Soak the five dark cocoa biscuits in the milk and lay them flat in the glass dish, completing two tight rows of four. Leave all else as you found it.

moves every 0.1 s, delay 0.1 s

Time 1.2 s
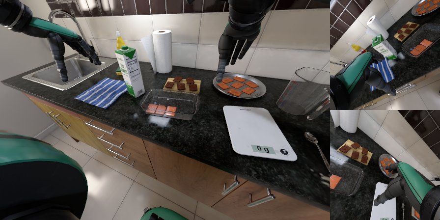C543 R541542332499600501541500591096t515488623i521606624m504606625r487607622l472604602e594519256 L434537333500600499459499409096t515512623i521394624m504394625r487393622l472396602e381545267 E525536

hold
E490498
E466492
E432483
E399475
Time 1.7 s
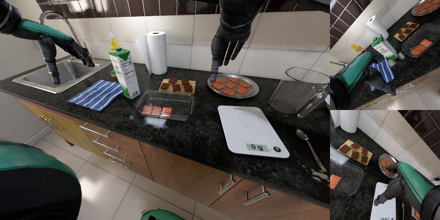C542 R529542335499600500531500595096t515488623i521606624m504606625r487607622l472604602e590520265 L422537325500600499469499405096t515512623i521394624m504394625r487393622l472396602e377545253 E519534

E379470
E375469
E390473
E421481
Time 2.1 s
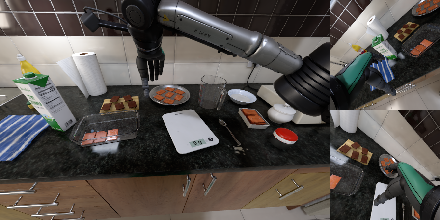C535 R474545334499600500483500598096t515488623i521606624m504606625r487607622l472604602e560522301 L384540274501600499518499402096t515512623i521394624m504394625r487393622l472396602e378548190 E490527

hold
hold
hold
hold
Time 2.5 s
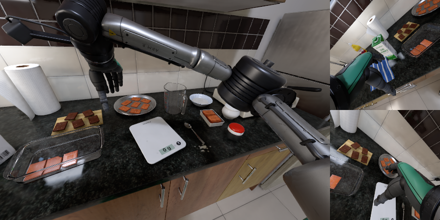C533 R457546328499600500468500595096t515488623i521606624m504606625r487607622l472604602e548523308 L378541256501600499532499405096t515512623i521394624m504394625r487393622l472396602e384549171 E482525

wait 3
Rm500499500
Ri498500500m500485500r500492501l500499501
Ri496500500m500453485r500462496l502480507
Ri495500500m501445465r502437471l505448498
Rm502457453r502446450l507437471
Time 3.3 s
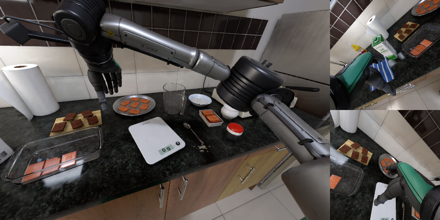C533 R457546328499600500468500595093t515488623i519606624m504587624r487594623l472600605e547523309 L378541256501600499532499405096t515512623i521394624m504394625r487393622l472396602e384549171 E481525

Ri498500500m502481464r502472451l505458452
Rr501495472
Rm501499494l500500482
Rm500500498r500501497
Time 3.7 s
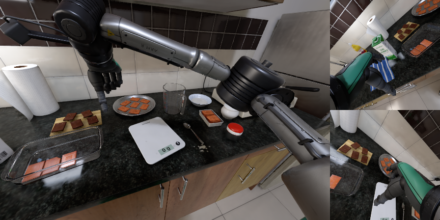C533 R457546328499600500468500595072t515488623i516605624m506543576r490540568l478539563e547523309 L378541256501600500532499405096t515512623i521394624m504394625r487393622l472396602e384549171 E481525

Rr500500498l501500498
R499501498498500501500
R497502496496500503500
R495504493493499505500e502503501
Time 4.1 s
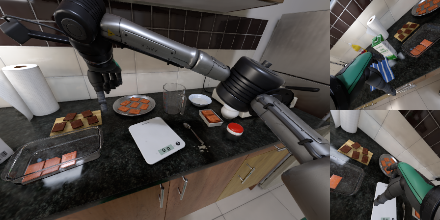C533 R456547327497600497468502595072t515488623i516605624m506544575r490540566l479539560e547524309 L378541256501600499532499405096t515512623i521394624m504394625r487393622l472396602e384549171 E481525

R493506491490499506500e504502501
R491506487487500508500e504503501
R488506484483500511500e505503501
R486503481480501513500e507504501
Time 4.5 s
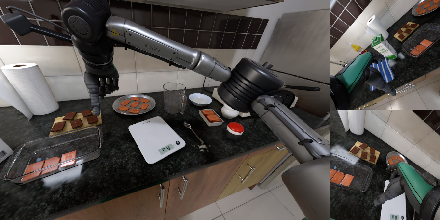C533 R452549321486597479466515593072t515488623i516605624m506544575r490540566l479539560e549525309 L378541256501600500532499405096t515512623i521394624m504394625r487393622l472396602e384549171 E481525

R486502478476502514500e506508502
R484497476473503516500e507508502
R483491475469504518500e509508502
R482483475466506519500e508510502
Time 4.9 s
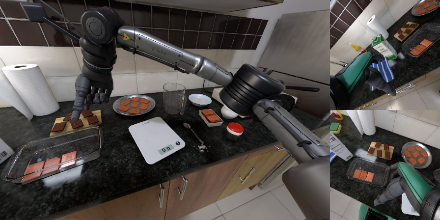C533 R445548312468581451464537586072t515488623i516605624m506544575r490540566l479539560e551527310 L378541256501600499532499405096t515512623i521394624m504394625r487393622l472396602e384549171 E481525

R481477475461509520500e508511502
R479471476456512520500e506512502
R478465481450514519500e507514501
R478460490445516517500e504516501
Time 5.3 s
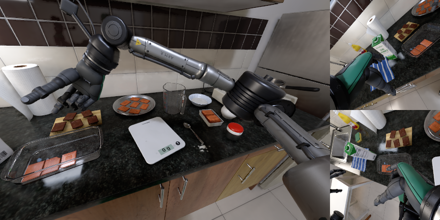C533 R435534300439521424458573554072t515488623i516605624m506544575r490540566l479539560e555533311 L378541256501600499532499405096t515512623i521394624m504394625r487393622l472396602e384549171 E481525

R481456503440517515500e504516501
R485457518436518513500e504518501
R489461535432519511500e504519501
R493470550430519508500e504519500
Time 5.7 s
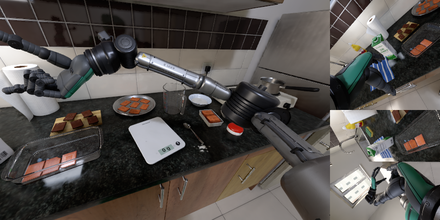C533 R428513308425450457448585490072t515488623i516605624m506544575r490540566l479539560e556539311 L378541256501600500532499405096t515512623i521394624m504394625r487393622l472396602e384549171 E481525

R497484561428518506500e505520499
R500496565428517505500e504515499
R497506555433515502500e500506500
R490508537442512499500e494491501
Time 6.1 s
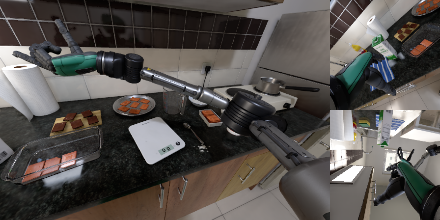C533 R427511336428441537434541437072t515488623i516605624m506544575r490540566l479539560e557544311 L378541256501600499532499405096t515512623i521394624m504394625r487393622l472396602e384549171 E481525

R487506523450510497500e494478500
R490509520455512495500 L500499499
R497513521458514493500
R503519521461516491500
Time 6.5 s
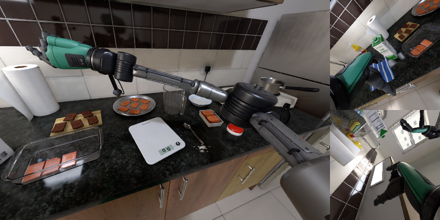C533 R424517348437484576423500436072t515488623i516605624m506544575r490540566l479539560e554535311 L378541256501600500532499405096t515512623i521394624m504394625r487393622l472396602e385549171 E481525

R508523518463517490500e497471497
R512526513464517490500e497474496
R517529509465517490500e500475495
R524528508465519491500e504479495
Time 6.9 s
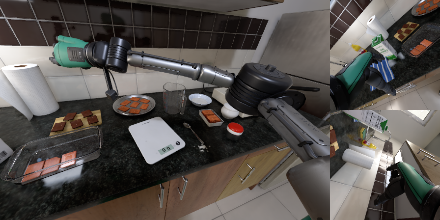C533 R430529354458533584409484461072t515488623i516605624m506544575r490540566l479539560e554524309 L378541256501600500532499405096t515512623i521394624m504394625r487393622l472396602e385549171 E481525

R537535512461522493500e509491498
R548539516456526497500e516501500
R555540515455529500500e523506500
R553537509458528501500
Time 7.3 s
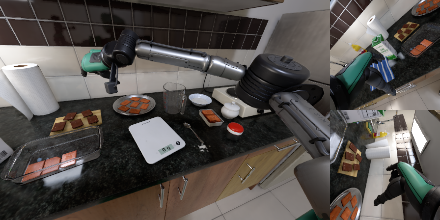C533 R449547358487580559403478508072t515488623i516605624m506544575r490540566l479539560e560523308 L378541256501600500532499405096t515512623i521394624m504394625r487393622l472396602e385549171 E481525

R548532502462525501500
R541526498467522501500
R534520495473518500500
R526515494479514499500
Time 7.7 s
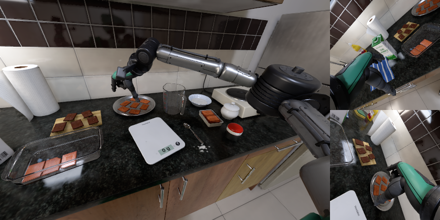C533 R467559356498598517412490547072t515488623i516605624m506544575r490540566l479539560e569527308 L378542256501600499532499405096t515512623i521394624m504394625r487393622l472396602e384549171 E481525

R520511495484511499500
R514506496489507499500
R507503498494504499500
hold
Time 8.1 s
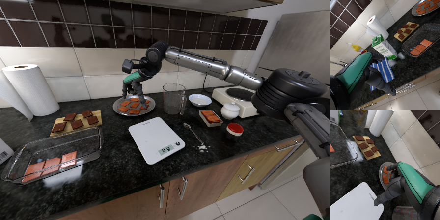C533 R474563353500600500418500558072t515488623i516605624m506544575r490540566l479539560e571528308 L378541256501600499532499405096t515512623i521394624m504394625r487393622l472396602e384549171 E481525

R500500500
hold
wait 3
B500499504
B500498514
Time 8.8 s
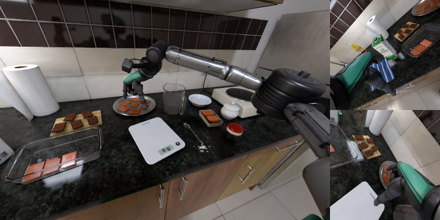C533 R474563353500600500418500558072t515488623i516605624m506544575r490540566l479539560e571528308 L378541256501600499532499405096t515512623i521394624m504394625r487393622l472396602e384549171 E481525

B500496528
B500495542
B500493553
B500491563
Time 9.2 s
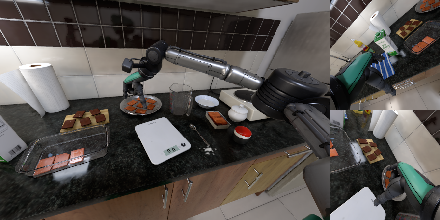C533 R474563353500600500418500558072t515488623i516605624m506544575r490540566l479539560e569528309 L378541256501600499532499405096t515512623i521394624m504394625r487393622l472396602e386549168 E481525

B500490570
B500490576
B500490578
B500489579
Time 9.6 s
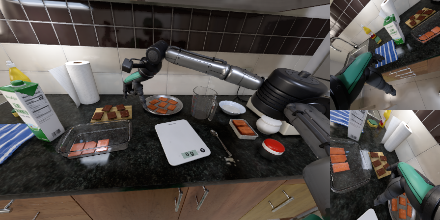C533 R474563353500600500418500558072t515488623i516605624m506544575r490540566l479539560e568528310 L378541256501600499532499405096t515512623i521394624m504394625r487393622l472396602e386549168 E481525

B500489576
B500490572
B500492564
B500493554
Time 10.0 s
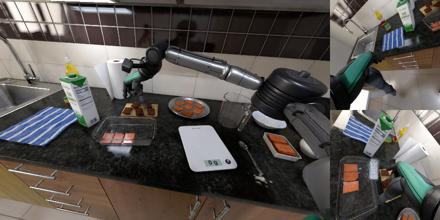C533 R474563353500600500418500558072t515488623i516605624m506544575r490540566l479539560e571528308 L378541256501600500532499405096t515512623i521394624m504394625r487393622l472396602e384549171 E481525

B500494543
B500496531
B500498517
hold
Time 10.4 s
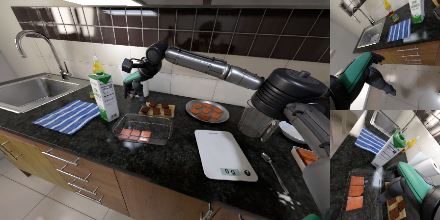C533 R474563353500600500418500558072t515488623i516605624m506544575r490540566l479539560e571528308 L378541256501600500532499405096t515512623i521394624m504394625r487393622l472396602e385549171 E481525

hold
hold
R501503505501498499500t500505501i500495501
R502507512503495498500t500511501i500489501
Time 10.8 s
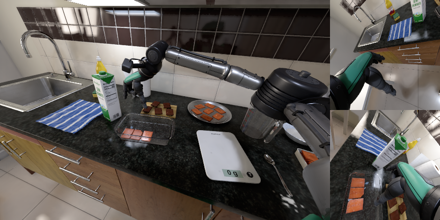C533 R474563353500600500418500558072t515488623i516605624m506544575r490540566l479539560e571528308 L378542256501600500532499405096t515512623i521394624m504394625r487393622l472396602e384549171 E481525

R504514524505491497500t500512501i500489501
R506520534507488496500t500513500i500488500
R507524542509486496500t500512500i500487500
R508525545511486496500t500513500i500487500
